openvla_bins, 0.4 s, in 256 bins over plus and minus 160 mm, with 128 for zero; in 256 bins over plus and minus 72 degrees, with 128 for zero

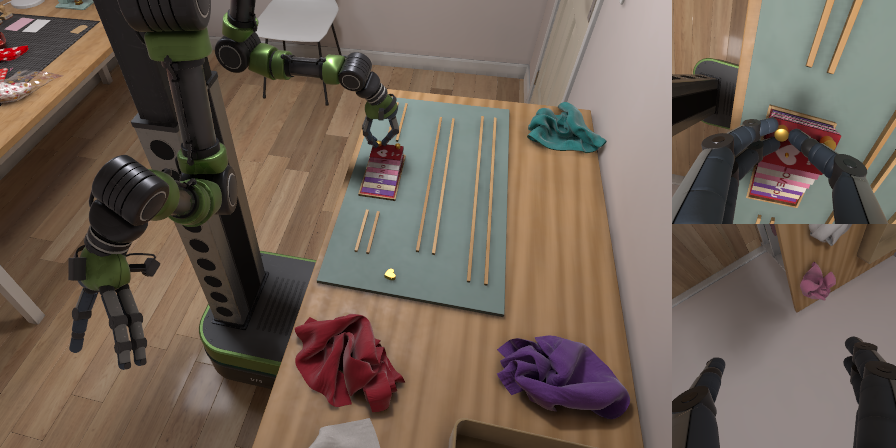R -334 179 705, 1 100 -2, 82 -2 -58, 126, tips 0 -75 146, 12 74 147, -12 74 147. L 128 -244 1442, 3 67 74, 100 2 -7, 9, tips 0 14 146, 12 -15 147, -12 -11 146. Base. Camera 985, -4 -67 -74

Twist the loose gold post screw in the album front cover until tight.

128 128 128 128 128 128 255 128 128 128 128 128 128 128 128 128 128 127 129 125 74 68 40 128 132 128 128 126 128 128 125 128 128 128 128
